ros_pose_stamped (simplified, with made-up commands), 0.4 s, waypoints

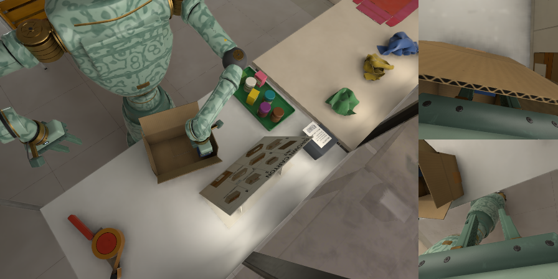R 358 -317 1042, 1 26 -97, -1 -97 -26, 40. L 520 105 857, 2 13 -99, 99 -16 0, 38. Base. Camera 811 -87 1765, -32 23 -92, 50 86 5
right_pose: {position: {x: 0.3578, y: -0.3171, z: 1.0418}, orientation: {x: -0.991, y: 0.006, z: -0.002, w: 0.131}}
right_gripper: {position: 0.0399}
left_pose: {position: {x: 0.5195, y: 0.1054, z: 0.8570}, orientation: {x: -0.758, y: -0.649, z: -0.052, w: 0.042}}
left_gripper: {position: 0.0378}
base: {forward: 0.0000, left: 0.0000, turn_left: 0.000}

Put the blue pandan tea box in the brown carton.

right_pose: {position: {x: 0.3577, y: -0.3170, z: 1.0417}, orientation: {x: -0.991, y: 0.006, z: -0.002, w: 0.131}}
left_pose: {position: {x: 0.5196, y: 0.1092, z: 0.8311}, orientation: {x: -0.758, y: -0.649, z: -0.053, w: 0.040}}
left_gripper: {position: 0.0368}
